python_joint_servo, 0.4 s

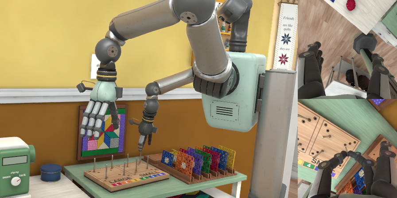R joints 86 48 -108 102 -66 -18 -138, 543 -283 122, 19 -6 -98, 17 -98 10, 1, tips 0 -10 145, 23 87 141, 0 8 147, -23 87 141. L joints 12 124 -7 130 -71 29 -141, 341 444 383, 0 0 -100, 0 -100 0, 126, tips 0 76 145, 23 -74 147, 0 -74 147, -23 -74 147. Torso joints 828. Base. Camera -209 1371 635, 40 -91 -14, -91 -41 8
right.servo_j([1.510, 0.844, -1.892, 1.775, -1.145, -0.308, -2.417])
right.gripper.move(0.001)
right.move_thumb(0.000, -0.010, 0.145)
right.move_index(0.023, 0.087, 0.141)
right.move_middle(0.000, 0.008, 0.147)
right.move_ring(-0.023, 0.087, 0.141)
left.servo_j([0.203, 2.169, -0.130, 2.262, -1.244, 0.507, -2.467])
left.gripper.move(0.126)
left.move_thumb(0.000, 0.076, 0.145)
left.move_index(0.023, -0.074, 0.147)
left.move_middle(0.000, -0.074, 0.147)
left.move_ring(-0.023, -0.074, 0.147)
torso.move(0.828)
base.move(0.000, 0.000, 0.000)

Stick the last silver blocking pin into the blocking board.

right.servo_j([1.489, 0.822, -1.896, 1.735, -1.122, -0.310, -2.435])
right.gripper.move(0.000)
right.move_thumb(0.000, -0.001, 0.142)
right.move_middle(0.000, -0.005, 0.141)
left.servo_j([0.204, 2.169, -0.131, 2.263, -1.244, 0.507, -2.467])
